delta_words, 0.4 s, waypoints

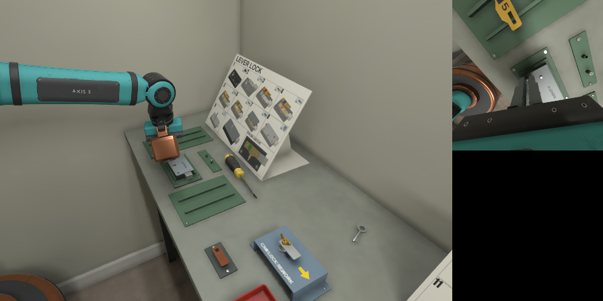R -198 529 742, 1 100 0, 98 -1 19, 7. Camera 574, -1 57 82, 100 2 0

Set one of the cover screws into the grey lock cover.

R right 0 cw 55 open 10
